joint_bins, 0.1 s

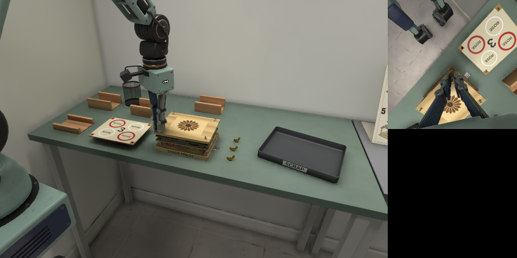R joints 5 25 -4 113 3 42 15, 468 -65 90, 0 0 -100, 44 90 0, 10. Torso joints 302. Base. Camera -114 -443 478, 79 35 -51, 41 -91 1

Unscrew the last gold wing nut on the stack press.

131 128 132 128 126 128 111 38 128 128 128 128
